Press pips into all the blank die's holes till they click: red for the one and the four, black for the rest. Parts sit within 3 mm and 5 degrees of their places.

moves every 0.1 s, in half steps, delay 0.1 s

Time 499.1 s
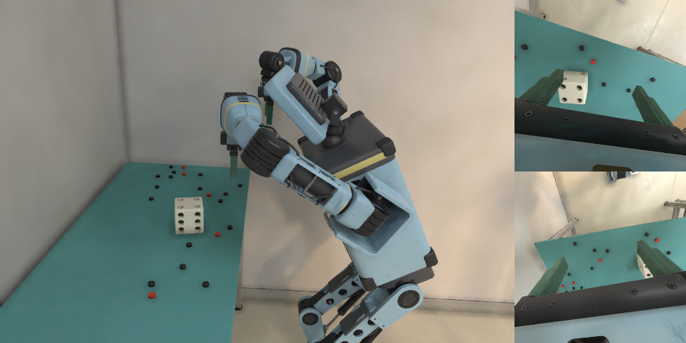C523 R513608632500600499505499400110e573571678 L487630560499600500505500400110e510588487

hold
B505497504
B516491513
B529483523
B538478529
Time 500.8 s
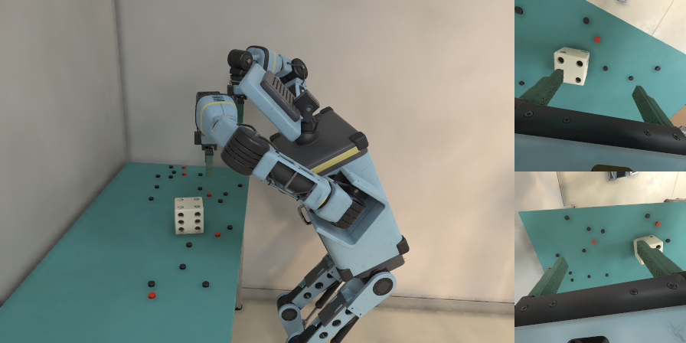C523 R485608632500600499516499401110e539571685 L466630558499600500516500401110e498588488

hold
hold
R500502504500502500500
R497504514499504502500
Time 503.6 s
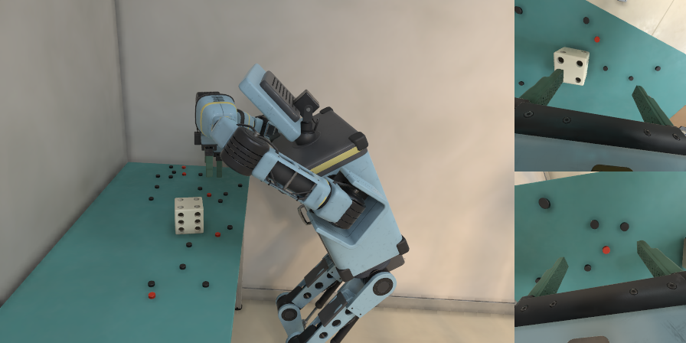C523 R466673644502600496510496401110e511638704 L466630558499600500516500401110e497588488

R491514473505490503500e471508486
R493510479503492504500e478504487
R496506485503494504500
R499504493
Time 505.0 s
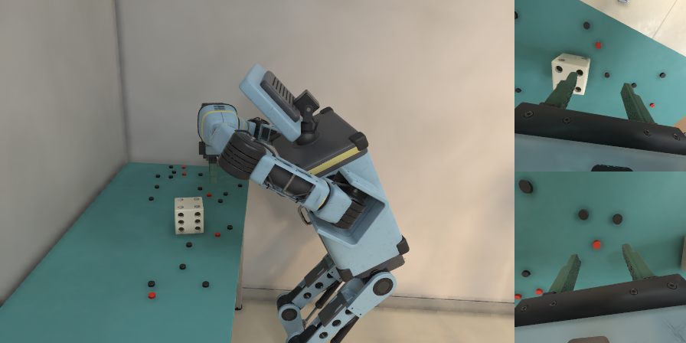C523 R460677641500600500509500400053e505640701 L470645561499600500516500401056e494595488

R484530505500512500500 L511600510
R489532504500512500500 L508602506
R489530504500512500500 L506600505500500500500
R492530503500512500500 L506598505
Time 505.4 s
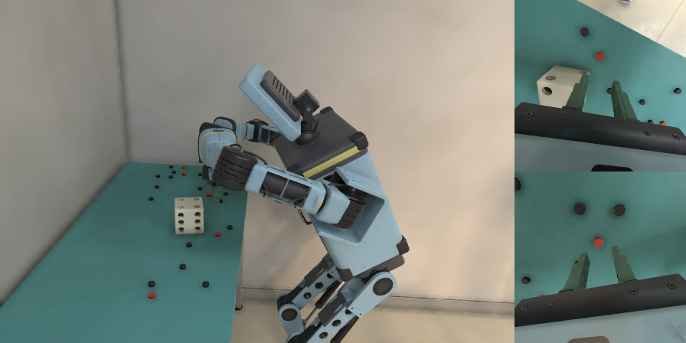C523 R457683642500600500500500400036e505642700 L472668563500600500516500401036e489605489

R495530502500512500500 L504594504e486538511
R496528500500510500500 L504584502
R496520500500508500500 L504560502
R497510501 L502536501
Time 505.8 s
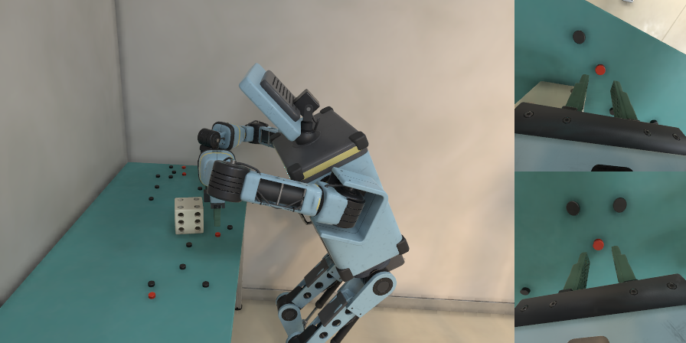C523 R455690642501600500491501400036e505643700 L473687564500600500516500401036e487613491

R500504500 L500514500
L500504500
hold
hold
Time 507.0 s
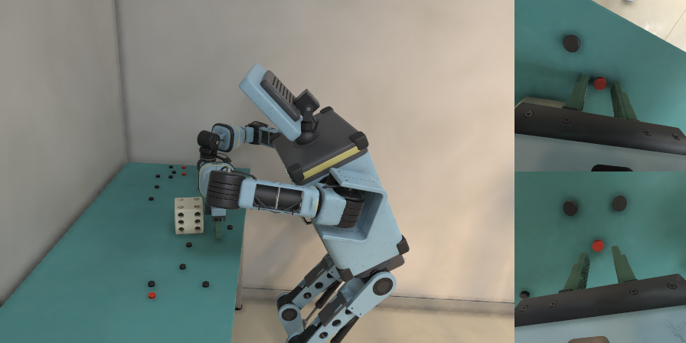C523 R455691642500600500490500400036e505644700 L473696564500600500516499401033e486617492

hold
hold
L500498500
L500486500
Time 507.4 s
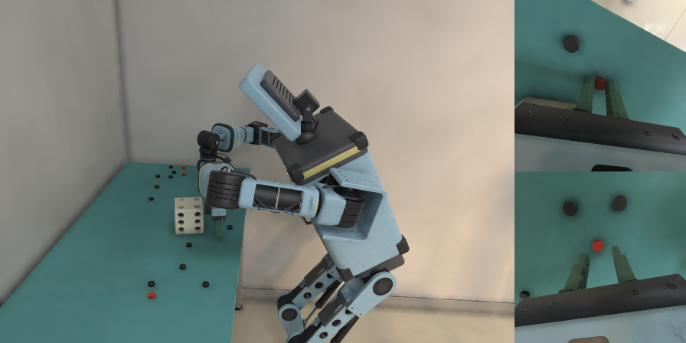C523 R455691642500600500490500400036e505644700 L474696564500600499516499401018e486617492

L497470501
L492444503
L487420505
L479412505e511458501
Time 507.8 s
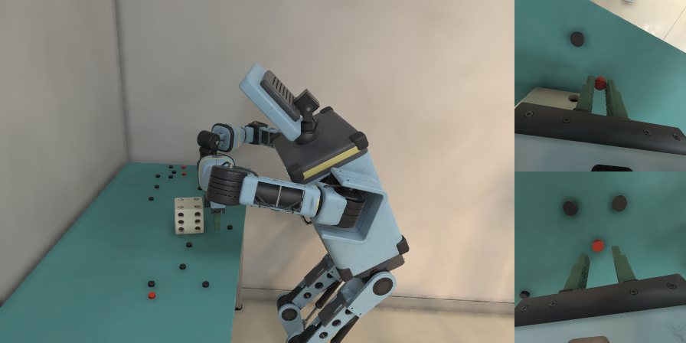C523 R455691642500600500490500400036e505644700 L472684565500600500516500401018e487611491

L473416509e511458510
L462422514
L451432518
L443462521
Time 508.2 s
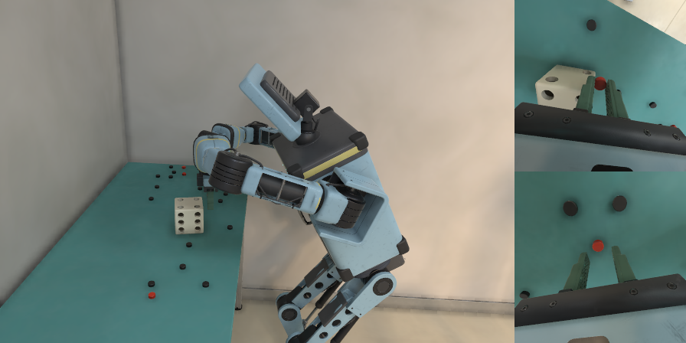C523 R455691642500600500490500400036e505644700 L464666567500600500516499401018e488604495

L441494520
L457512514
L479518507
L492512503
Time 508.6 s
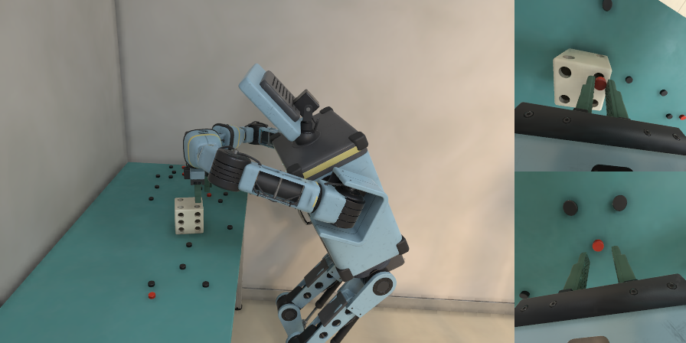C523 R455691642501600500490500400036e505644700 L455667571501600499516499401018e487607501

L498504499502500501500
hold
R500500500500502500500
hold
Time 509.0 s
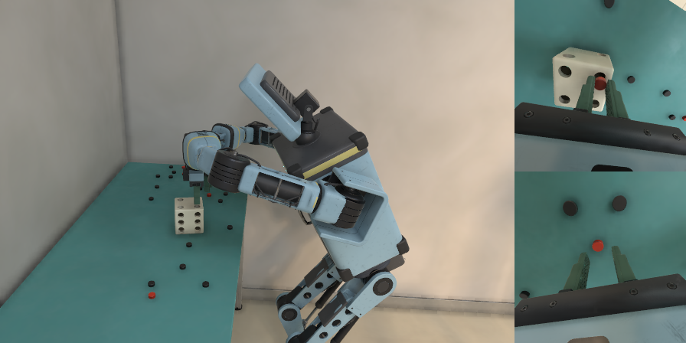C523 R455691642500600500490500401036e505644700 L454668571500600500516500401018e487608501

hold
R503510504 L502508501498500499500
R506522505 L501514503498498499500
R506528505499500502500 L501518503498492499500
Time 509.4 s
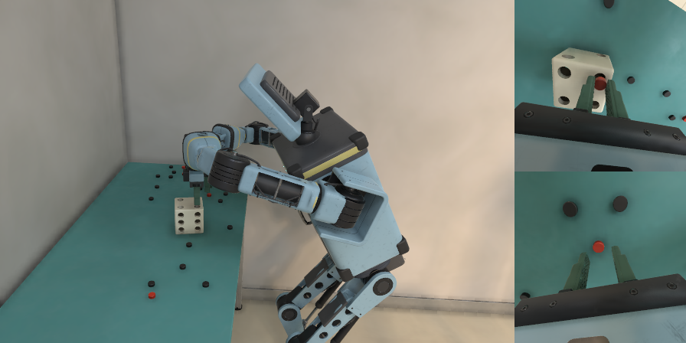C523 R456693643501600500490500401036e506644701 L454669571501600499517499401018e487609501

R501526503 L500518500500484500500
R500520500 L500512500499474502500
R499514497 L500506500499470502500
R500508500 L500502500500480500500
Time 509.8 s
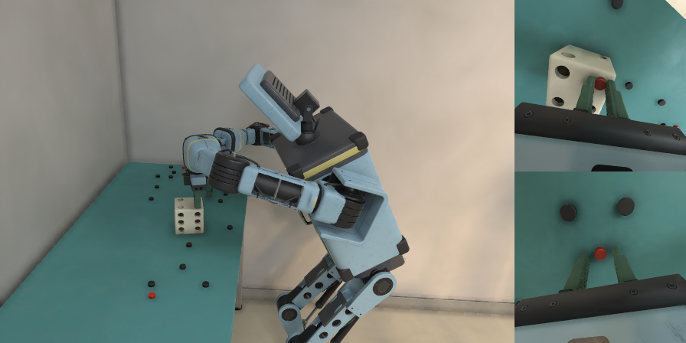C523 R456697643500600500490500401036e507645701 L455672571500600499533499406018e487609502

hold
L500500500
hold
R500500500500500500473 L500500500500500500510
L500500500500500500507
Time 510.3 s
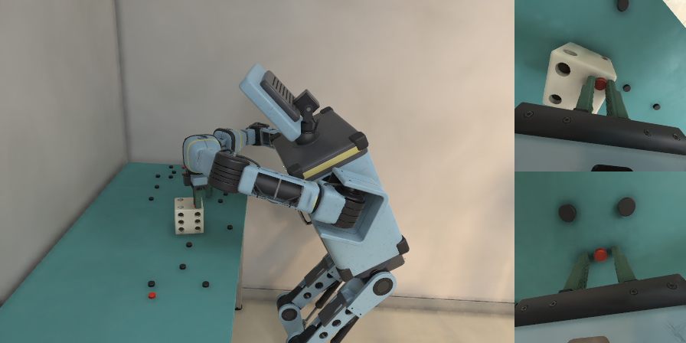C523 R456698643500600500490500401035e507645701 L455672571501600499536499407021e487609502

hold
hold
R500498500
R500494500 L500494500
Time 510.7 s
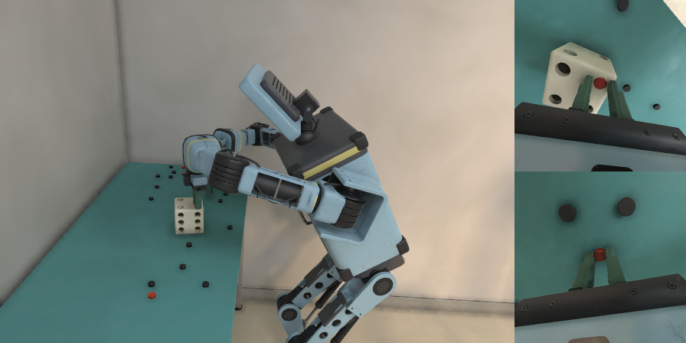C523 R456698643500600500490500401018e507645701 L455672571501600499536499407025e487609502

R500490500 L500490500500500500483
R500484500
R500478500 L500502500
R500476500 L500512500e501496503
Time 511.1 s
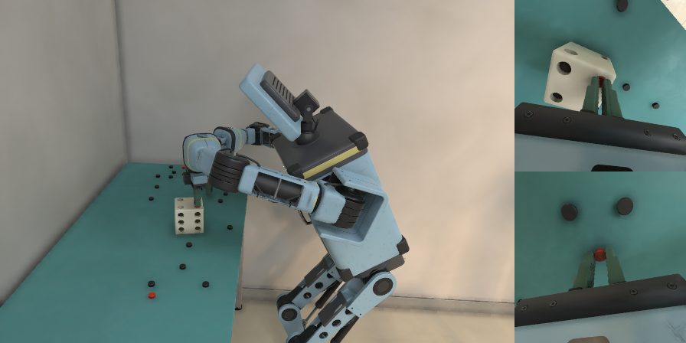C523 R456694643500600500490500401018e507644701 L455671571500600499536499407007e487609502

R500476500 L500520500e500502500
R502480501 L500520500
R500488500 L500526500
L500526500
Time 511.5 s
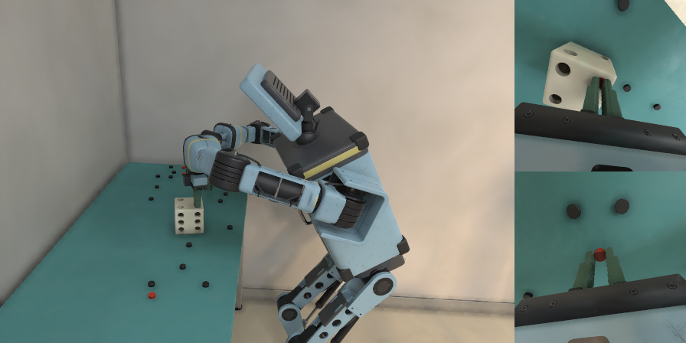C523 R457690643499600500490500401018e506643701 L454672571499600500536500407006e487608502

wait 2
R497500501
hold
R495500502
hold
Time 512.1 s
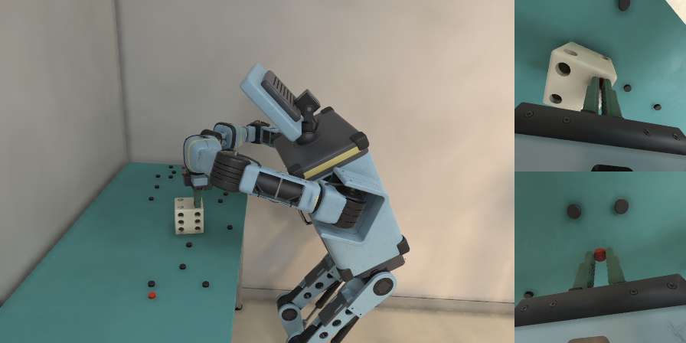C523 R457690643500600500490500401018e506643701 L454672571499600500536500407006e487608501

hold
hold
R496494498 L500510500
R496486494 L500496496497498496500
R497476483 L495486478499486497500
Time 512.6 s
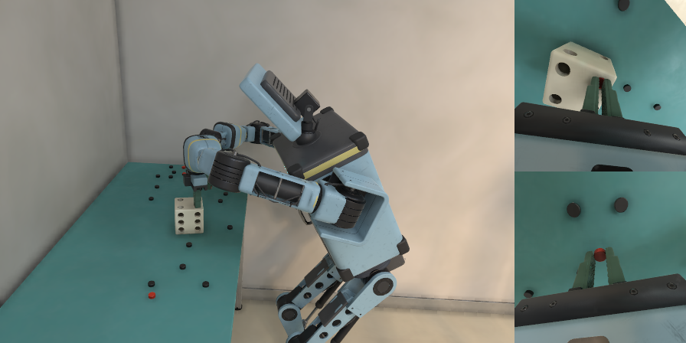C523 R456688643500600500490500401018e506643701 L454672571500600499537499407007e487608502

R499466475 L492482458500474500529
R498464468 L491486446500468500500
R498468468 L488494443500464500500
R497470465 L486498442500464500500
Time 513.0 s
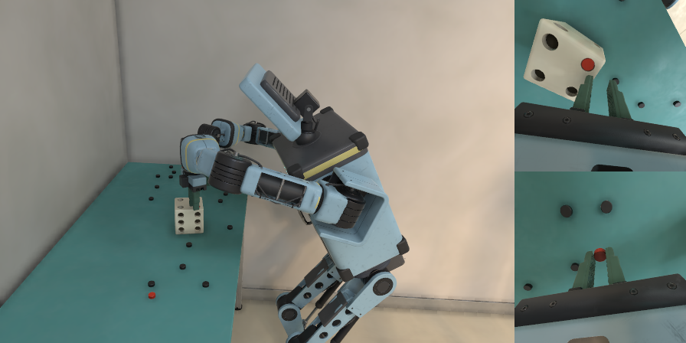C523 R456681636500600500490500401018e500643697 L452669560500600500558499418036e488606492

R496472462e465492476 L488498443498464499500
R497474461e465486476 L490500444498464499500e512488461
R497478461e465482471 L490502444500464500500
R496480458e467478472 L488502443500464500500
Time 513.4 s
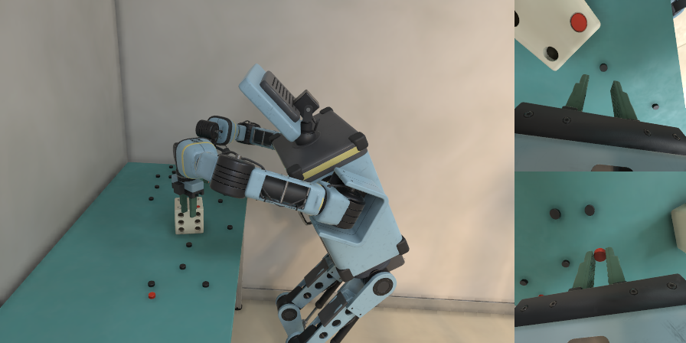C523 R455675628500600500490500401018e492641691 L450669547501600500578499437036e491604483

R497480456e469476473 L488504443500464500500
R497482456e469476471 L488506443499464502500
R497484456e471472472 L487506445499464502500
R497486456e472472471 L487506445498466499500
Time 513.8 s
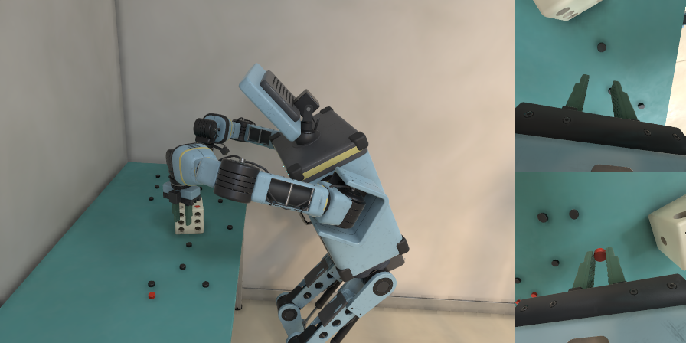C523 R454671618500600500489500401018e485635685 L447670534500600500592500461036e494603475

R497488456e473474469 L490508444498466499500
R495490455e471482463 L488508443500464500500
R496492454e473488464 L488512443500464500500
R497492452e474484463 L488512443500464500500
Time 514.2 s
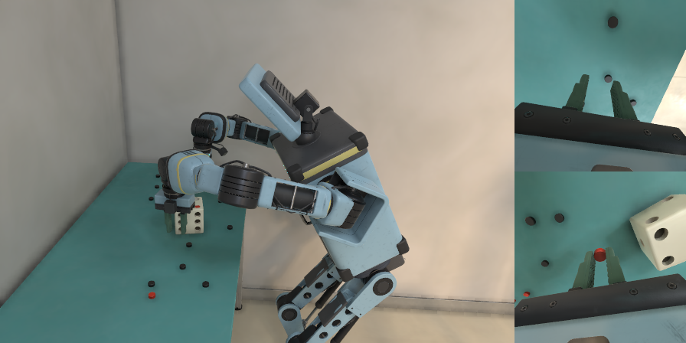C523 R453668607500600500489500401018e479631678 L444672522501600500599499488036e497604468

R496494454e476478463 L489512445500464500500
R496496454e477482462 L489514445500464500500
R496496454 L489512445499464502500
R496498454 L489514445499464502500
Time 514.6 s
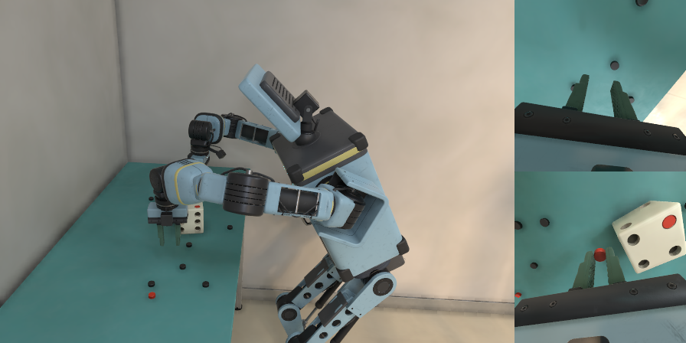C523 R452667597500600500489500401018e474627669 L442674510500600500599500516036e500605461

R496504454 L490520444498464499500
R494504457 L489518445498464499500
R496506462 L488520447500466500500
R498506472 L488522447500466500500
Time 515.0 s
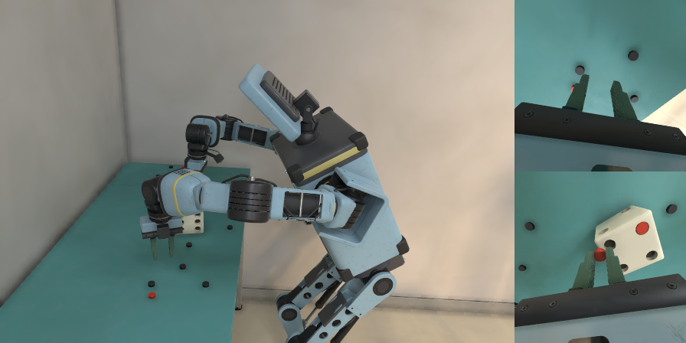C523 R451668587500600500489500401018e469628661 L439679497501600500591499542036e503608457

R499504484 L490524448499464502500
R499502493 L491528451499464502500
R501500498 L492530454498464499500
L492530458498466499500
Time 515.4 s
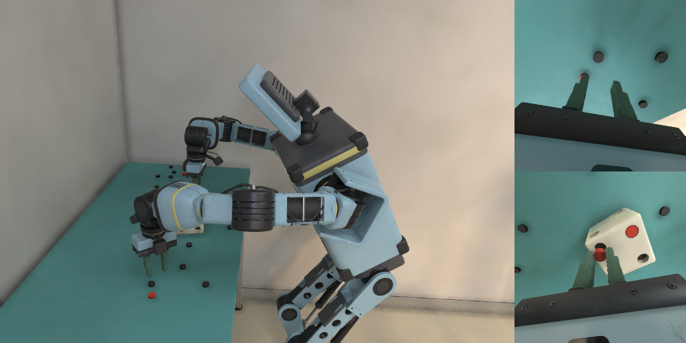C523 R451668585500600500489500401018e469628659 L437685486501600500575500566036e504612453

L492530462499472502500e503506495
L495524475499480502500e503508495
L497514487500488500500e501504498
L498508495500494500500e500502500
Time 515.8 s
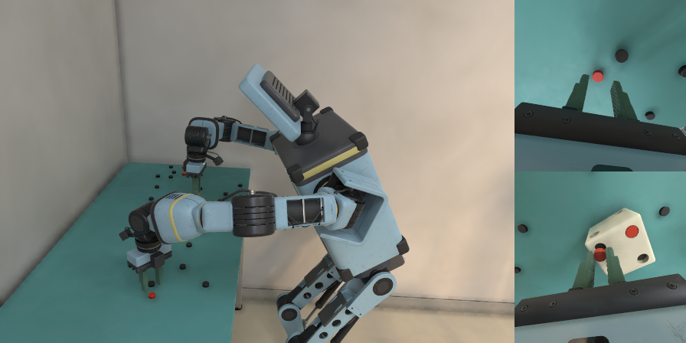C523 R451668585500600500489500401018e469628659 L436690480500600500563500577036e504613452

hold
R500502500501500498500
R500498500
R500502500 L501502498
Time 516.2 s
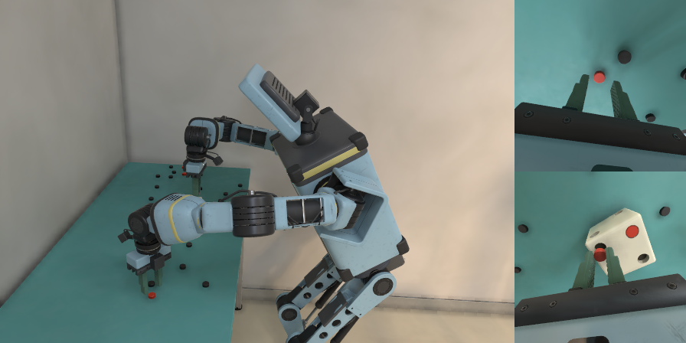C523 R451668585500600500489500401018e469628659 L436690480500600500563500578036e504613452

R498512499503500499500 L500508500
R498522499 L498516499
R498524499503506499500 L498520499
R500518500500516500500 L500520500
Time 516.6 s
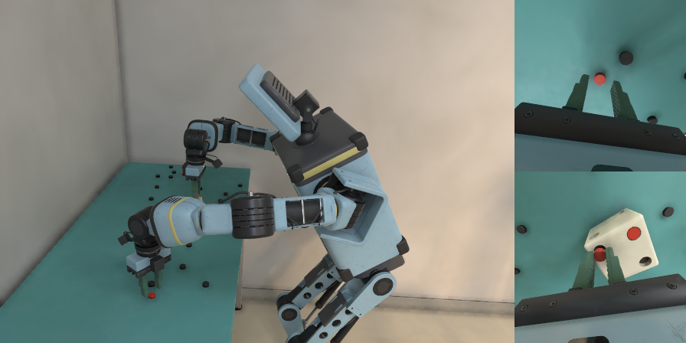C523 R451672585501600502488502401018e468630658 L436693480500600500563500578036e504615452

R500510500500526500500 L500516500
R500506500500530500500 L500510500
R499504502500520500500 L500506500
hold
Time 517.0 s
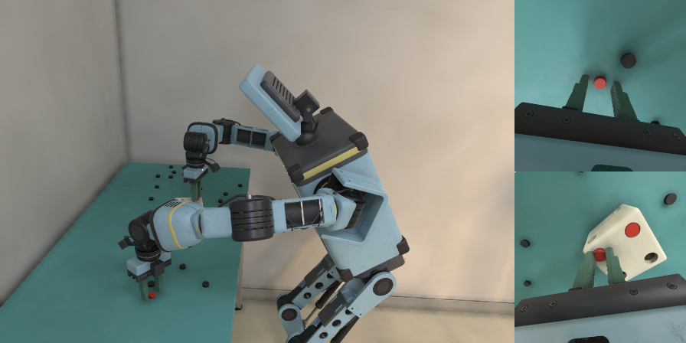C523 R451674585501600502470502405018e468630658 L436695480500600500563500578036e503616453

R500500500500502500500
hold
hold
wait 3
R503500499
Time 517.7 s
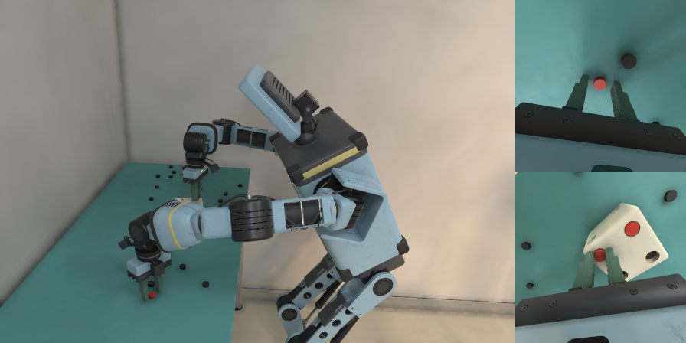C523 R451674585501600502469502405018e468630658 L436695480500600500563500578036e503616452

hold
hold
R500500500500500500510
R500500500500500500507
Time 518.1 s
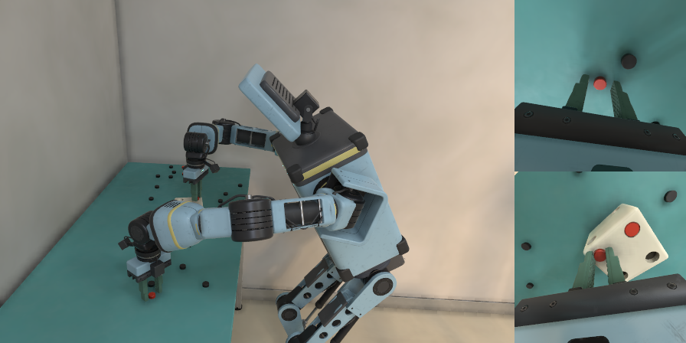C523 R451674585501600502469502405021e468630658 L436695480500600500563500578036e503616452

hold
hold
hold
R500494500
R500488500500500500483
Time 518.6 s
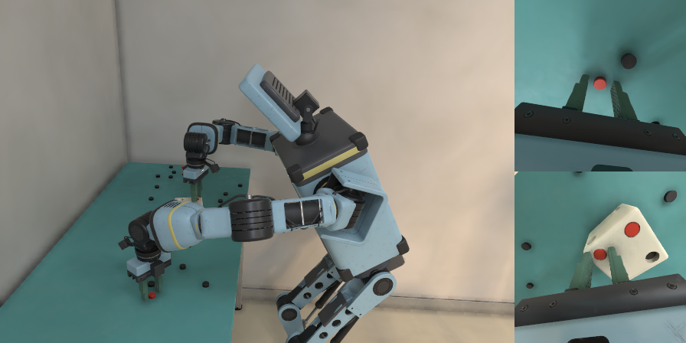C523 R451673585501600502469502405025e468630658 L436695480500600500563500578036e503616452

hold
R500502500
R500512500
R500520500e501502503
